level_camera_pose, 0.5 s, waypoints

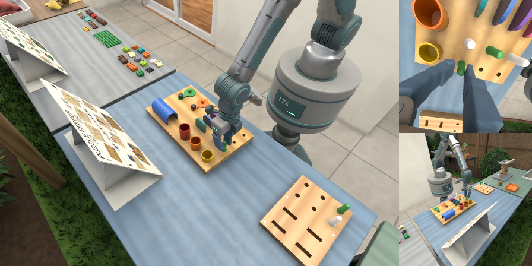R 104 655 488, 4 100 2, 75 -5 66, 23. Base. Camera 729, 1 78 63, 100 -1 0
R526664372504600502575495566023 B500500500

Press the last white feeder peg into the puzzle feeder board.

R532651368504600502575495566026
